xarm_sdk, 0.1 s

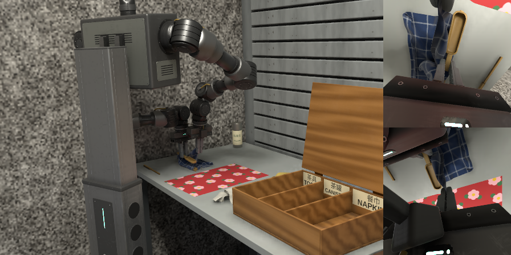R 404 -50 96, 5 12 -99, 90 -44 -1, 2. L 416 52 59, 0 -3 -100, -93 38 -1, 12. Base. Camera -1256 -1229 639, 79 58 -21, 58 -81 -6
right.set_servo_cartesian([404.2, -50.1, 96.5, -179.7, -7.4, 64.0])
right.set_gripper_position(14)
left.set_servo_cartesian([416.4, 52.3, 59.1, -179.4, -1.9, -112.1])
left.set_gripper_position(92)
base.move(0.0, 0.0, 0.0)

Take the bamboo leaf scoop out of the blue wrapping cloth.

right.set_servo_cartesian([408.9, -52.3, 93.4, -179.7, -7.4, 63.9])
right.set_gripper_position(0)
left.set_servo_cartesian([416.4, 52.3, 59.1, -179.3, -1.9, -111.9])
left.set_gripper_position(18)
